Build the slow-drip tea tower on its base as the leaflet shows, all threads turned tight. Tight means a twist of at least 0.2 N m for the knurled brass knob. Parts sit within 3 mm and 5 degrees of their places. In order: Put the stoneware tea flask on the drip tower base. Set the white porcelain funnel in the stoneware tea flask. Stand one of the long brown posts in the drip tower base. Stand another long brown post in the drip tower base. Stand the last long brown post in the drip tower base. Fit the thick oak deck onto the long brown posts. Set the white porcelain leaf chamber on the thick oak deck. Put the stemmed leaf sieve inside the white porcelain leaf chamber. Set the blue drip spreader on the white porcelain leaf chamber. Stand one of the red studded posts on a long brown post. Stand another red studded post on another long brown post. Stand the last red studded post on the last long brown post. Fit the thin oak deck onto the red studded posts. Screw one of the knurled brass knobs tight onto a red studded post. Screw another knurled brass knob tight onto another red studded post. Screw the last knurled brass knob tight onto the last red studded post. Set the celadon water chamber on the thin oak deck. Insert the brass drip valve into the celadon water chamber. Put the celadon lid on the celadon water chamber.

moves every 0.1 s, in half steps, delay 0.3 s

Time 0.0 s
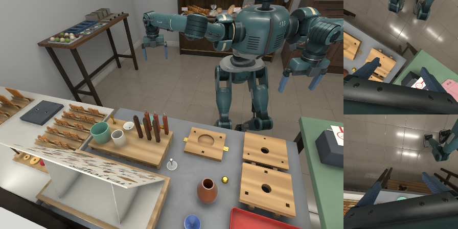C544 R470616497500600499600500501110e521557443 L617609395500600500600500501110e683565430

hold
R500494500 L500494500
R500482500e500482500 L500480500e500482500
R500464500e500464500 L500464500e500464500
R500452500e500454500 L500452500e500454500
R500448500e501454501 L500450500e499452501
R500454500e501456501 L500454500e499456501
R500462500e500462500 L500462500e500462500
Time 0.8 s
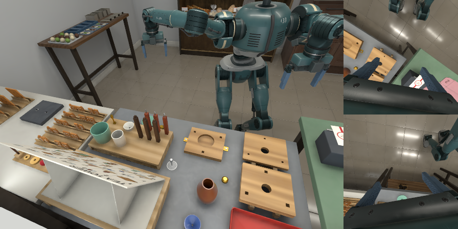C544 R470610497500600499600500501110e521553443 L617604395500600500600500501110e683561430

R500474500e499466499 L500474500e503468497
Le504482499
hold
hold
hold
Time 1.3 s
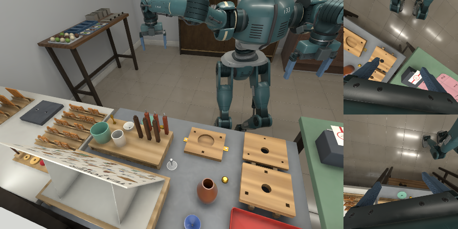C544 R470600497500600499600500501110e522542443 L617594395500600500600500501110e682550430

hold
hold
B502497498
B506493495
B510488492
B514484489
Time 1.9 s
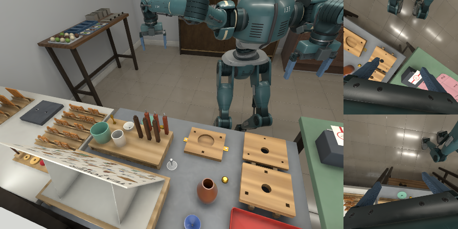C544 R470600497500600499600500501110e521541443 L617594395500600500600500501110e683549430

B517480486
B520477484
B523473482
B525470480
B527467477
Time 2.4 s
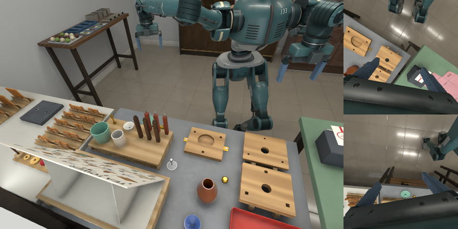C544 R463600496500600499600500498110e512541440 L606594390499600499600500498110e673549422

B529465476
B531463475
B532462474
B532461473
B532460473
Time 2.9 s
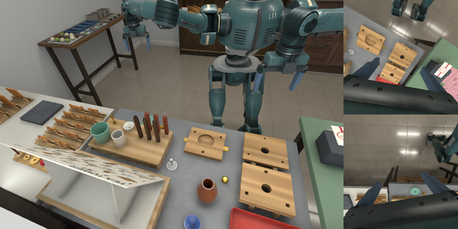C544 R445600494500600499600500490110e490541435 L580594377500600500599500490110e649549404

B532460473
B532462473
B531463474
B529465476
B527467478
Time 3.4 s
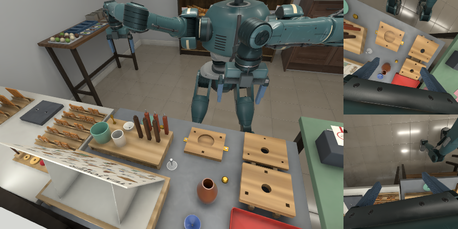C544 R423600495500600499598500480110e462541431 L545594365500600500598500480110e617549385

B525470479
B523472481
B520476483
B517480486
B514484489
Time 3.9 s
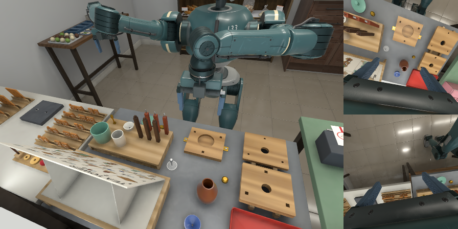C544 R403600497500600499596500472110e436541430 L513594357500600500596500472110e587549370

B510488492
B506492495
hold
hold
hold
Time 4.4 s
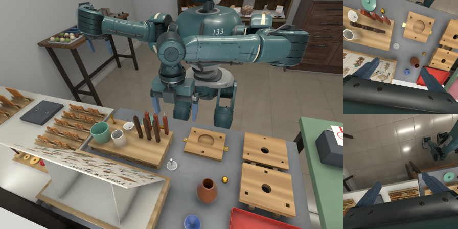C544 R392600499500600499594500467110e422541431 L495594353500600500594500467110e569549363

hold
hold
hold
R500498500
R501496499501496499500
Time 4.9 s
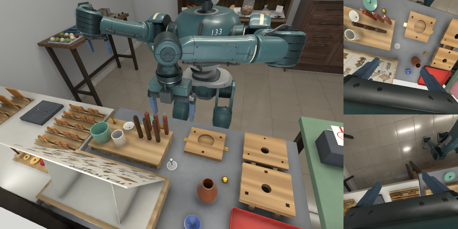C544 R392600499500600499594500467110e421541431 L494594353500600500594500467110e568549363

R506490497504492499500
R510484496507488499500e509508483
R511478495509484497500e510514476
R514472492511480497500e513516473
R517468489513476496500e519516468
R522464485514474495500e522520465
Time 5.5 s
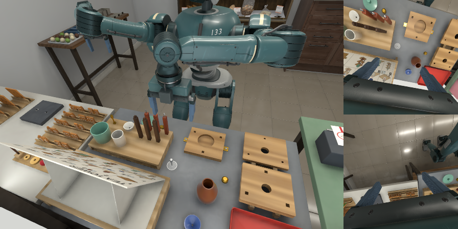C544 R393598499500600502596500472110e422542429 L494594353500600500594500467110e568549363

R524460479516470493500e526526461
R527458474517466492500e531530457
R532458467517462489500e536534454
R536458463519458488500e541540453
R539458457520456486500e546546453
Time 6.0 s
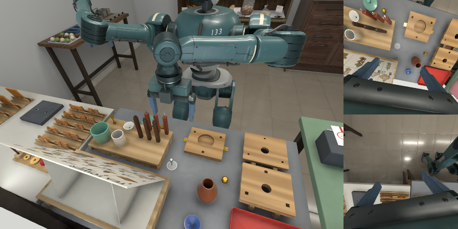C544 R398589495502599515600499494110e428547420 L494594353500600500594500467110e568549363

R545460451520454483500e552552453
R551466446519450479500e556560455
R556472440519448476500e565562458
R561480436519446474500e572568462
R566488434518444472500e577576468
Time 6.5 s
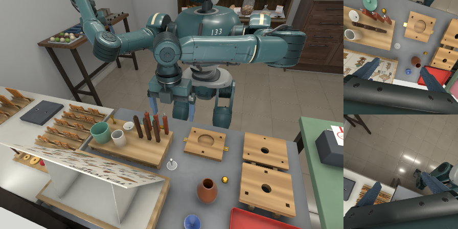C544 R408578485503594534594486532110e440558407 L494594353500600500594500467110e568549363

R574496432516442468500e583578476
R581500434516442465500e594578482
R578494439519450474500e588578493
R559472449524476496500e554568504
R531442460529508530500e510550510
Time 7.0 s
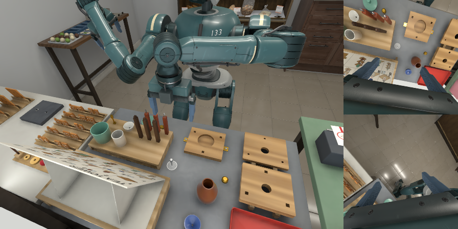C544 R425574468502586551560458568110e460578398 L494594353500600500594500467110e568550363

R512416466533534560500e470534512
R509404466534546581500e450526514
R518402458535548591500e449524516
R529408447535546597500
R541420436535544603500
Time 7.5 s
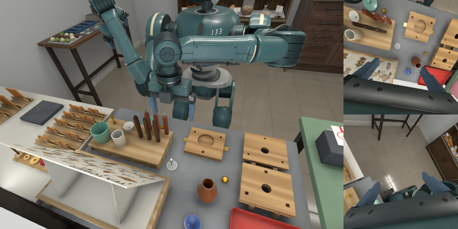C544 R438563455489570571558447561110e470593399 L494594353500600500594500467110e568549363

R550434425537540608500
R563452418539538613500
R582478424534542620500e443522533
R606508446523552628500e443514533
R619538471509560627500e441504531
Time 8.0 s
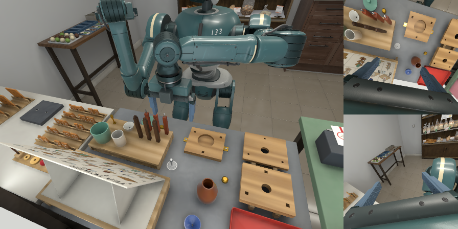C544 R447541440478526594597511520110e455600404 L494594353500600500594500467110e568549363

R616560486497564619500e444494529
R602574485492564610500e448490527
R587586478492566605500e453486526
R573594469494568603500e451480527
R557598459496570609500e448468527
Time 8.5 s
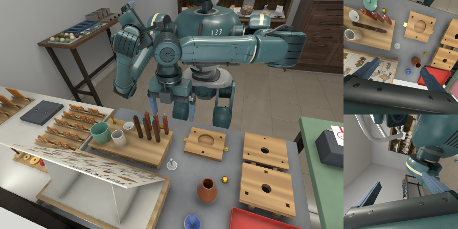C544 R474545428515503599536593491110e441603412 L494594353500600500594500467110e568550363

R541596453499576617500e441442526
R519584454500578616500e439420526
R497564459502576603500e444410529
R481548463501572588500e451408533
R468540464500570578500e457414536
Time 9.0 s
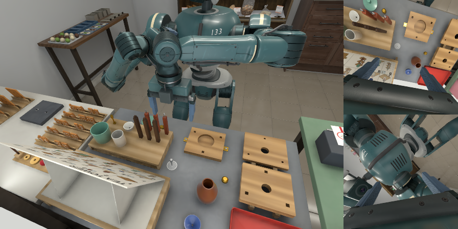C544 R493569420548544576436577496110e428596419 L494594353500600500594500467110e568549363

R458536465497570569500e462418542 Le499504501
R448530466496570559500e468424547
R443522469495568552500e472432549
R438520470493566548500e476446548
R437514475492564541500e481448549
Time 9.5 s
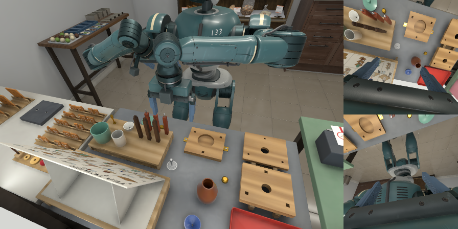C544 R488583410537581546415509552110e416573427 L494594353500600500594500467110e568550363

R435512479491562537500e482454553
R437508483491558531500e486462549
R439504486491554525500e489468546
R442502489491548522500e491474542
R448502492491544520500e492480538
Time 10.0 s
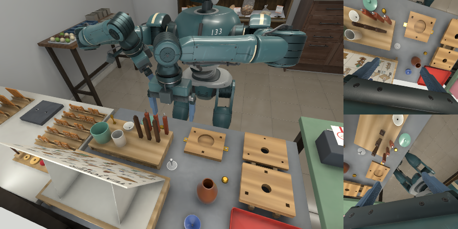C544 R471588402520595522462487592110e409558441 L494594353500600500594500467110e568549363

R452500493491540517500e492484538
R456500495491536514500e494488534
R462500498491530511500e497490528
R469500499494526508500e497492525
R475498499494522506500e498492521
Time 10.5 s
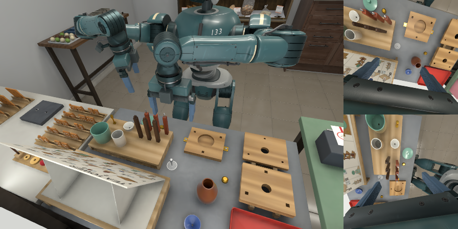C544 R457589399507599508508492599110e406551452 L494594353500600500594500467110e568549363

R480498500496516504500
R486500500497510503500
R492500500500506503500
hold
hold
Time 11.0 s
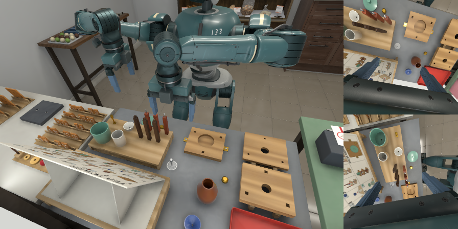C544 R449588399501600501531499595110e405549459 L494594353500600500594500467110e568549363

hold
R496512501500486500500 L506508494500484500500
R490528504500468500500 L510520487500464500500
R483548508500444500500 L518534475500436500500
R477564511499422499500 L525546468500414500500
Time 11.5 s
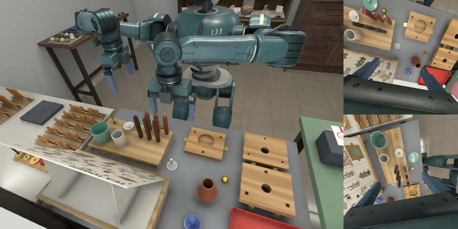C544 R448588399500600500534500594110e405549459 L494594353500600500594500467110e568549363

R474574511499408499500e490536527 L529554464500402500500
R471578511500404500462e489534529 L531554462500398500460
R470580512499402501500e492532530 L531554462500396500460
R471580514499404501500 L529556461500394500460
R477572511500418500500 L529556461500394500460
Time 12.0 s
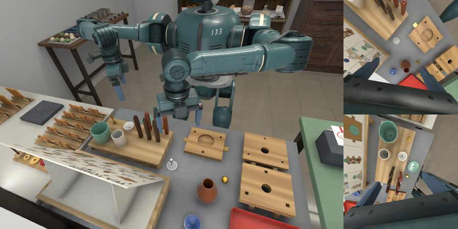C544 R443602401501600500479500598110e402557464 L499604347500600500596500527110e573553361

R483568508500436500500 L531554462500396500500
R487578504500456500500 L531554462500396500500
R490592504500472500500 L531554462500394500500
R493598504500482500500 L529556461500394500500e510516496
R496592501499486501500 L529556461500396500500
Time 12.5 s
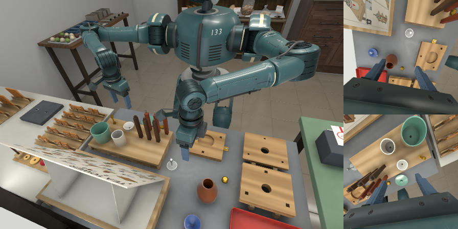C544 R436622403500600500416500555072e401565470 L507618337500600500532500595074e579558359

R497572500499490501500 L531554462500396500500
R499550501500494500500 L529554464499398499500
R499528501500496500500 L523544469499414499500
R499516501 L519534476500434500500
R500510500 L513522485499456501500
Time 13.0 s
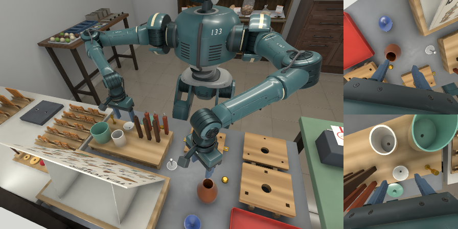C544 R434646404500600501408500538072e401572468 L515633326499600500440499580061e582564358

L507514490499474501500
R500502500500498500500 L503506494500488500500
L503502497500494500500
R500500500500500500500
L500500500
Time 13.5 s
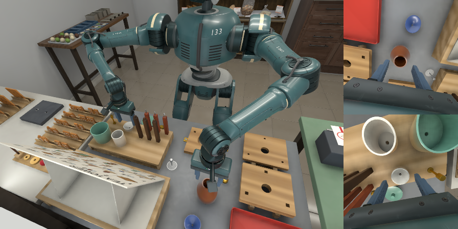C544 R434651404500600501407500537072e401573467 L520642321499600500407499537061e583568358

hold
hold
L499510501
L500522503
L500534503500500497500
L500538500
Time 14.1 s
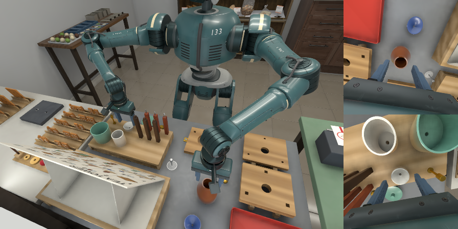C544 R434651404500600501407500536072e401573467 L520642320499600500406499534061e583568358

L500530500500500500500
L500518500
L500508500
hold
hold
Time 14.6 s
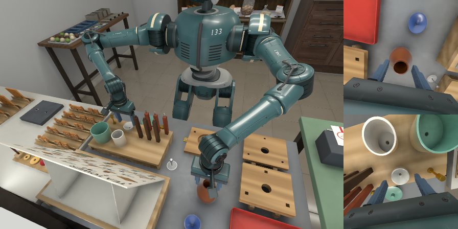C544 R434651404500600501407500536072e401573467 L520650321500600500406500534061e582572358

L500500500500500500468
hold
hold
hold
hold
hold
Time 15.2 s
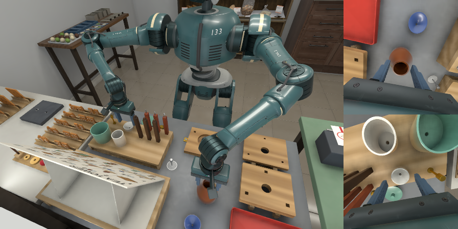C544 R434651404500600501407500536072e401573467 L520651321500600500406500534051e582573358

hold
hold
R500510500 L501488504
R500520500 L503478511
R500530500 L505474534
R501536499e500502486 L509480561
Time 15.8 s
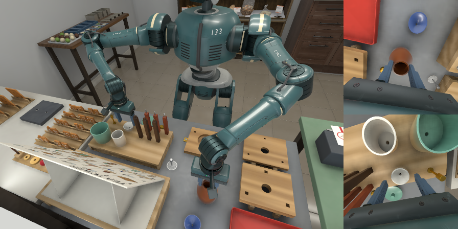C544 R434651404500600500407500536072e401573467 L520651321500600500406500534041e582573358

R501528499e500500489 L514480587
R499516499499500501470 L516480604e542466504
L518482605e535466505
L515486602
L515492605
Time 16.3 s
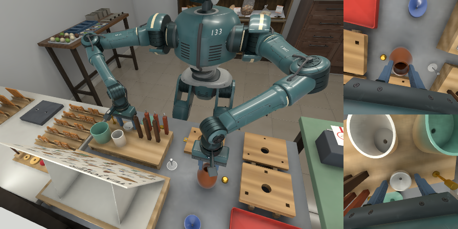C544 R434658404500600501407500536071e401574465 L522645336500600499406500534041e589567358

L516498612
L517500611501500499500
L516500601
L512500579e494490500
L509500555e487492501
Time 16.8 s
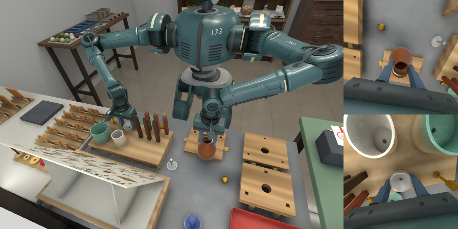C544 R434659404499600500407499536053e401575465 L526643365500600499406500535041e596561359

L506500533
L502502517
L500502508
L500502503
L500502500
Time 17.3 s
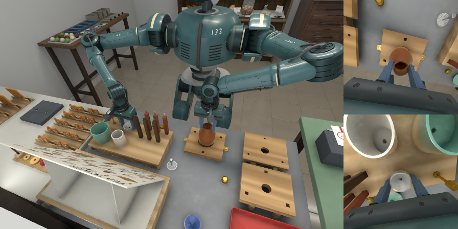C544 R434659404499600500407499536053e401575465 L529643381500600500406500534041e595559359

hold
hold
hold
L499504499
L497510497
L499518499
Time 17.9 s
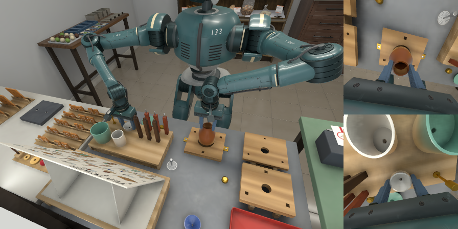C544 R434659404499600500407499536053e401575465 L529643381500600500406500534041e594560359

L500522500
L500520500
L500516500
hold
hold
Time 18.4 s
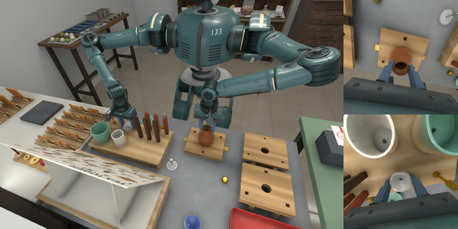C544 R434659404499600500407499536053e401575465 L528648381500600500406500535041e593562359

L500504500500500500519
hold
hold
hold
R500498500 L500496500
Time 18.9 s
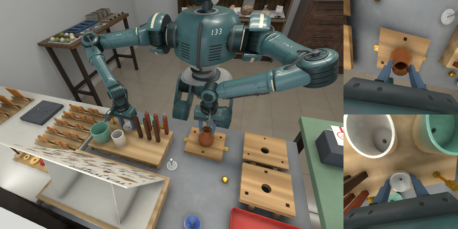C544 R434659404499600500407499536053e401575465 L528649381500600500406500534048e593563358

R500486500 L500484500
R503470500 L501468499
R509446497 L504442496
R517424495 L509420486
R533404491 L521416464e548450518
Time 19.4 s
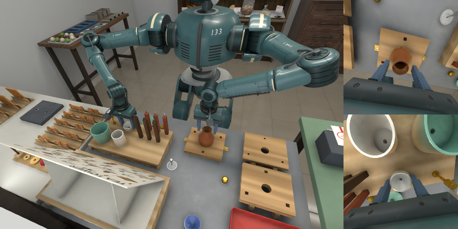C544 R434657404499600500407499536053e401574465 L528647381500600500406500535060e593563358

R545390490 L534428440500500500527e562464521
R553384486 L541456422e568488518
R553388486 L546482415e562508515
R547408488 L547504413500502500500e552514514
R543430490 L546520415
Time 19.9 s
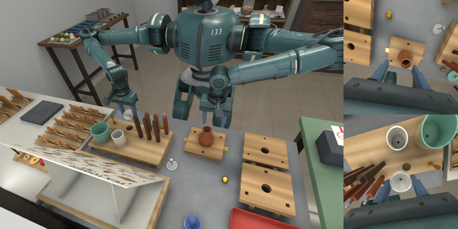C544 R442633402499600500407499536053e401569465 L534628372500600499406500534066e604553362

R555460486 L550530408
R574488479 L555534398
R598504472e534474409 L559536394
R615508470 L556540397
R622510469 L549552412
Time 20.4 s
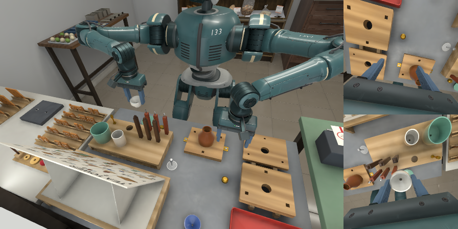C544 R456614399499600500407499536053e404560455 L547631348500600500406500535087e617557366

R625514469 L538566430
R624524467 L522564457e485526490
R622534469 L510554479e487518493
R618544470 L503536492
R614552471 L500522497
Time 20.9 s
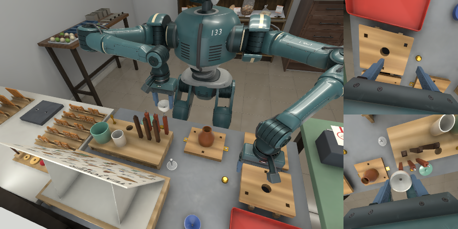C544 R488617391499600501407499536053e418555427 L560645325500600500406500535087e619565365

R608556471 L499510499
R598554472 L499504501
R578546478 L500502503
R554534484497500500500
R530524491
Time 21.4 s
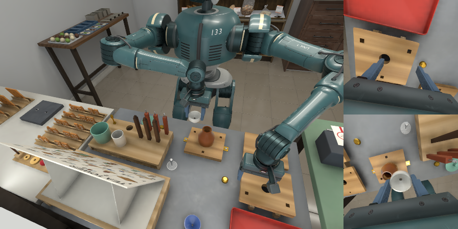C544 R518630384499600501407499536053e445560404 L561652323500600499406500535087e617569364

R511516495e513504496
R503510497e504500499
R499506499
hold
R500502500
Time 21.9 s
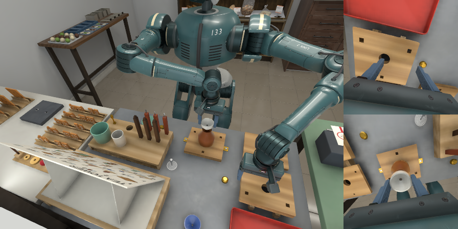C544 R529637381499600500407499536053e458565399 L561653323500600499406500535087e617569364

hold
hold
R501506501
R503512503
R501520501501498499500
R500524500
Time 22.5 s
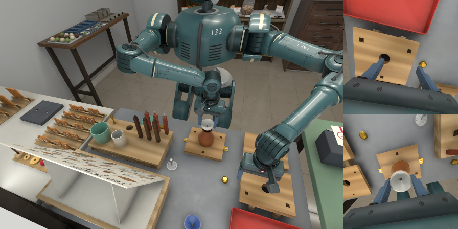C544 R529638381499600499407499536053e458565399 L561653323500600499406500535087e617569364

R499522501
R499518501
R501510501
hold
hold
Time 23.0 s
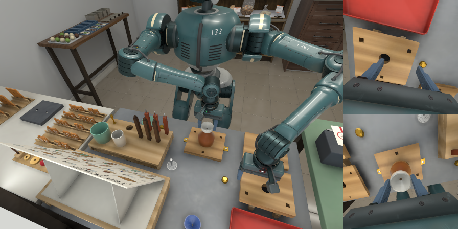C544 R529643381500600500406500535053e459568398 L561653323500600499406500535087e617569364

R500504500500500500519
hold
hold
hold
R500492500
R500480500
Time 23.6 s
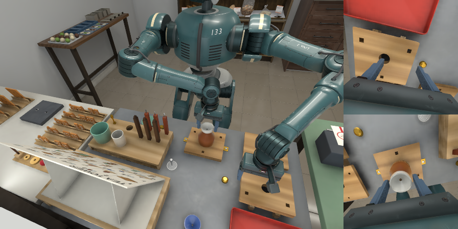C544 R529645382500600500406500535067e459569398 L561653323500600499406500535087e617569364

R496458498
R489434500
R470418498
R449412499
R425416500500500500460
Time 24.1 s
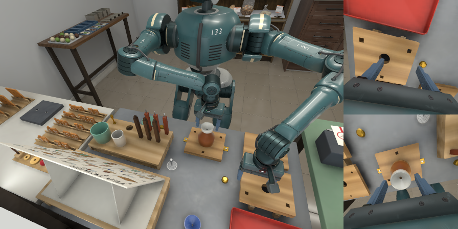C544 R529640382500600500406500535072e458567399 L561653323500600499406500535087e617569364

R407430501500500500460
R397442499500502500460
R393450498
R394458496501500501500
R400470499
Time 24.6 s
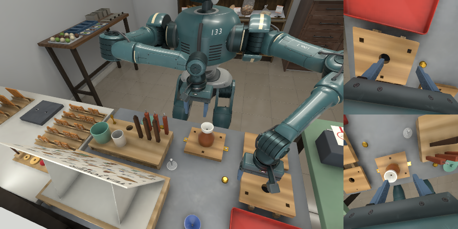C544 R513619381500600499406500535058e443555406 L561653323500600499406500535087e617569364

R405480499
R407492498
R421506498
R445522500
R469534499e485512517
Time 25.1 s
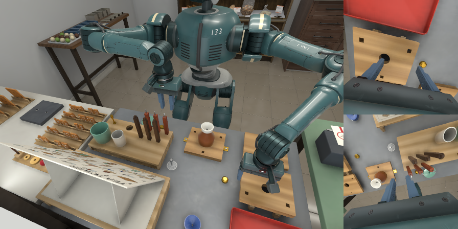C544 R486609380500600500407500536027e423553422 L561653323500600499406500535087e617569364

R489540500
R497536500
R500524500
R500514500
hold
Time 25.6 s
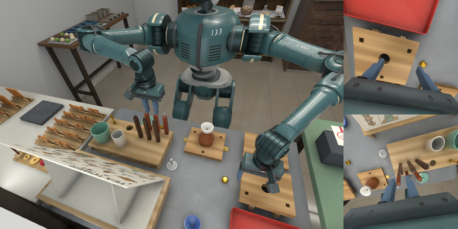C544 R473614380500600500407500536027e416557429 L561653323500600499406500535087e617569364

R501504501
hold
hold
hold
R501510499
